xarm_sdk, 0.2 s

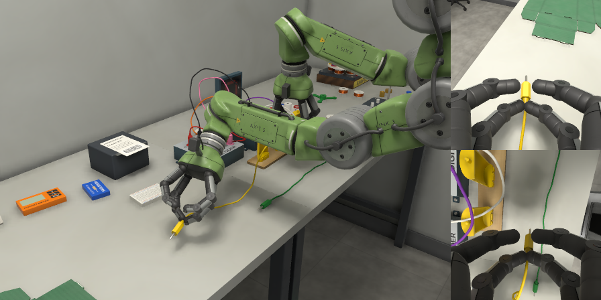R 424 -51 138, 3 -16 -99, -100 -9 -2, 12, tips 18 -14 131, 18 14 130, -18 7 143, -18 -6 143. L 452 347 71, -15 78 -61, 98 21 4, 12, tips 18 14 131, 18 -14 130, -18 -8 145, -18 5 143. Base. Camera -45 869 560, 54 -72 -43, -80 -60 0
right.set_servo_cartesian([423.8, -50.6, 138.1, -179.0, -9.1, -85.0])
right.set_gripper_position(78)
right.move_thumb(18.4, -13.7, 130.9)
right.move_index(18.4, 13.9, 130.3)
right.move_middle(-18.4, 7.0, 143.3)
right.move_ring(-18.4, -5.6, 142.9)
left.set_servo_cartesian([452.1, 347.1, 70.7, 176.7, -52.5, 104.9])
left.set_gripper_position(79)
left.move_thumb(18.4, 13.9, 130.7)
left.move_index(18.4, -13.9, 130.2)
left.move_middle(-18.4, -8.3, 144.9)
left.move_ring(-18.4, 5.3, 143.0)
base.move(0.0, 0.0, 0.0)

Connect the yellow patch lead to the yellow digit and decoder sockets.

right.set_servo_cartesian([446.3, -76.0, 157.0, -177.9, -4.4, -88.5])
right.move_thumb(18.4, -13.7, 130.1)
right.move_index(18.4, 14.1, 130.4)
right.move_middle(-18.4, -6.1, 135.7)
right.move_ring(-18.4, 4.3, 138.2)
left.set_servo_cartesian([478.1, 319.4, 101.8, 176.5, -50.6, 105.8])
left.set_gripper_position(81)
left.move_thumb(18.4, 14.4, 130.1)
left.move_index(18.4, -14.1, 130.3)
left.move_middle(-18.4, 4.7, 138.5)
left.move_ring(-18.4, -1.0, 140.5)
base.move(-0.2, 0.0, 0.0)
